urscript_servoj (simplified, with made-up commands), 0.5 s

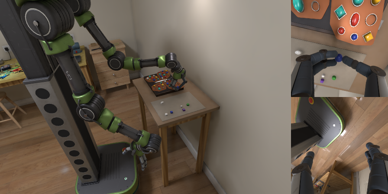R joints 17 0 57 15 -112 24, 257 -248 631, -29 8 -95, 73 -63 -28, 126, tips 0 -75 146, 12 74 147, -12 74 147. L joints -14 19 75 -20 -64 -144, 622 119 832, -7 -3 -100, 95 31 -7, 10, tips 0 14 129, 12 -12 131, -12 -13 131. Torso joints 675. Base. Camera 329 -868 1505, 5 81 -58, 99 -12 -9
right: servoj([0.2980, 0.0005, 0.9991, 0.2651, -1.9511, 0.4136])
right: rq_move(0)
right: set_thumb([0.000, -0.075, 0.146])
right: set_index([0.012, 0.074, 0.147])
right: set_middle([-0.012, 0.074, 0.147])
left: servoj([-0.2373, 0.3311, 1.3082, -0.3473, -1.1098, -2.5174])
left: rq_move(235)
left: set_thumb([0.000, 0.014, 0.129])
left: set_index([0.012, -0.012, 0.131])
left: set_middle([-0.012, -0.013, 0.131])
set_torso([0.675])
set_base([0.000, 0.000, 0.0000])

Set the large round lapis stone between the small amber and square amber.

left: servoj([-0.0486, 0.4099, 1.1815, -0.2237, -1.0628, -2.7228])
left: rq_move(242)
left: set_thumb([0.000, 0.014, 0.128])
left: set_index([0.012, -0.011, 0.130])
left: set_middle([-0.012, -0.011, 0.130])
set_base([0.000, 0.000, -0.0001])
